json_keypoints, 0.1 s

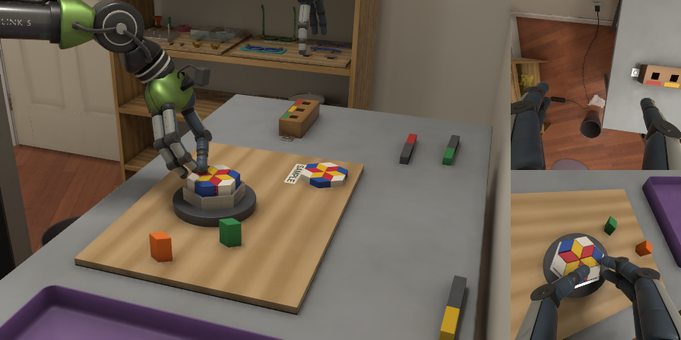R 425 -26 89, 48 -33 -81, -20 -94 27, 17, tips 0 -17 145, 12 16 146, -12 17 147. L 433 584 147, 7 7 -99, 2 -100 -7, 126, tips 0 75 145, 12 -74 147, -12 -74 147. Camera 816 -798 491, -32 84 -43, 94 35 0
{"right": {"points": [366.8, 13.8, 186.6, 428.6, -8.8, 84.5, 421.2, -43.6, 94.4], "thumb": [0.0, -17.2, 145.5], "index": [11.5, 16.4, 146.3], "middle": [-11.5, 17.2, 147.4]}, "left": {"points": [424.3, 575.5, 266.1, 434.3, 511.6, 141.3, 432.0, 657.3, 152.1], "thumb": [0.0, 75.2, 145.4], "index": [11.5, -74.1, 146.5], "middle": [-11.5, -74.1, 146.5]}}

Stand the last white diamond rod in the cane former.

{"right": {"points": [367.4, 13.8, 187.1, 429.4, -7.6, 84.7, 421.5, -45.0, 95.3], "thumb": [0.0, -19.6, 145.4], "index": [11.5, 17.1, 146.3], "middle": [-11.5, 17.6, 147.4]}, "left": {"points": [424.2, 575.4, 266.0, 434.3, 511.7, 141.2, 432.0, 657.3, 152.1]}}
